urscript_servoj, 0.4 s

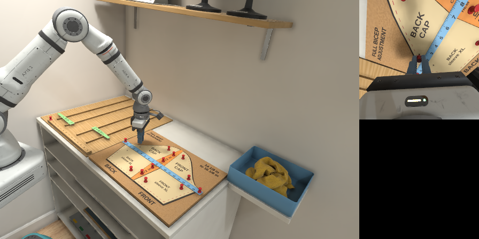R joints 38 38 104 0 37 41, 478 -331 61, 0 0 -100, -98 -18 0, 12. Torso joints 516. Base. Camera -355 -787 665, 85 28 -45, 36 -93 10
servoj([0.6699, 0.6704, 1.8209, -0.0002, 0.6475, 0.7180])
rq_move(228)
set_torso([0.516])
set_base([0.000, 0.000, 0.0000])

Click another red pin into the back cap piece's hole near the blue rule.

servoj([0.6679, 0.7041, 1.8272, 0.0003, 0.6082, 0.7199])
rq_move(255)
